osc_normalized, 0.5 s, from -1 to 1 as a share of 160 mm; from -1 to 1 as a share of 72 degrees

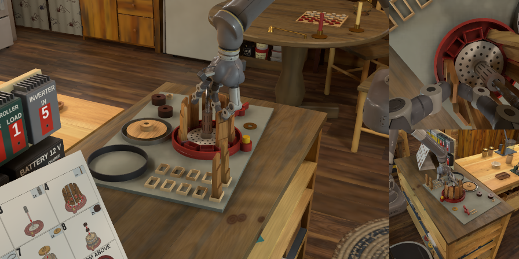R 560 114 154, 8 -4 -100, 85 -51 9, 6, tips 0 -16 175, 30 100 175, 0 13 177, -30 103 173. Base. Camera 78 1393 806, 36 -81 -46, -91 -41 1

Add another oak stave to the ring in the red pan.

[0.000, 0.001, 0.007, 0.000, 0.000, 0.000, 0.80, 0.000, -0.027, 0.002, 0.000, 0.081, -0.052, 0.000, 0.033, 0.005, 0.000, 0.071, -0.050, 0.000, 0.000, 0.000]
